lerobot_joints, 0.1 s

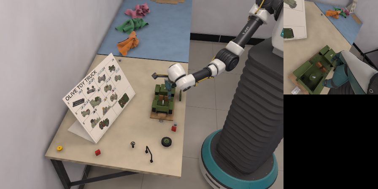R joints 35 1 61 -26 -109 115, 497 -324 902, 7 11 -99, -52 -84 -13, 49, tips 15 3 125, 15 91 126, 6 44 75, -10 41 66, -22 39 59. Torso joints 448. Base. Camera 1208 413 1877, -42 -58 -70, -81 59 -1
{"j1.pos": 34.7, "j2.pos": 1.3, "j3.pos": 60.5, "j4.pos": -25.6, "j5.pos": -109.5, "j6.pos": 115.4, "grip.pos": 51, "thumb_x.pos": 14.7, "thumb_y.pos": 3.4, "thumb_z.pos": 124.8, "index_x.pos": 14.8, "index_y.pos": 91.1, "index_z.pos": 125.6, "middle_x.pos": 5.7, "middle_y.pos": 44.1, "middle_z.pos": 74.6, "ring_x.pos": -9.9, "ring_y.pos": 40.8, "ring_z.pos": 65.7, "little_x.pos": -21.6, "little_y.pos": 39.4, "little_z.pos": 59.5, "t1.pos": 448.1, "forward.pos": 0.0, "left.pos": 0.0, "turn_left.pos": 0.0}

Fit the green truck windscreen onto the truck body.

{"j1.pos": 30.8, "j2.pos": 0.9, "j3.pos": 66.3, "j4.pos": -28.3, "j5.pos": -106.9, "j6.pos": 105.3, "grip.pos": 53, "thumb_x.pos": 14.8, "thumb_y.pos": 1.8, "thumb_z.pos": 124.7, "index_x.pos": 14.9, "index_y.pos": 92.3, "index_z.pos": 125.5, "middle_x.pos": 5.7, "middle_y.pos": 44.0, "middle_z.pos": 74.6, "ring_x.pos": -9.9, "ring_y.pos": 40.8, "ring_z.pos": 65.7, "little_x.pos": -21.7, "little_y.pos": 39.6, "little_z.pos": 59.0, "t1.pos": 448.1, "forward.pos": 0.0, "left.pos": 0.1, "turn_left.pos": 0.0}
